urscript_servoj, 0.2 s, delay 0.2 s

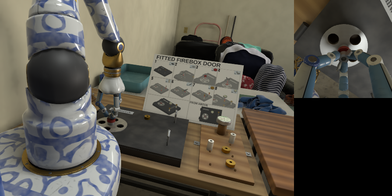R joints -39 26 -37 133 32 29 48, 387 36 70, 0 1 -100, 31 -95 0, 15, tips 0 -15 146, 15 9 146, -11 8 146. Torso joints 568. Camera -272 -256 414, 91 22 -35, 27 -96 9
servoj([-0.6768, 0.4454, -0.6389, 2.3289, 0.5641, 0.5114, 0.8418])
rq_move(228)
set_thumb([0.000, -0.015, 0.146])
set_index([0.015, 0.009, 0.146])
set_middle([-0.011, 0.008, 0.146])
set_torso([0.568])

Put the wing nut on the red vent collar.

servoj([-0.6869, 0.4460, -0.6451, 2.3320, 0.5661, 0.5080, 0.8651])
rq_move(222)
set_thumb([0.000, -0.017, 0.147])
set_index([0.017, 0.009, 0.147])
set_middle([-0.013, 0.009, 0.147])
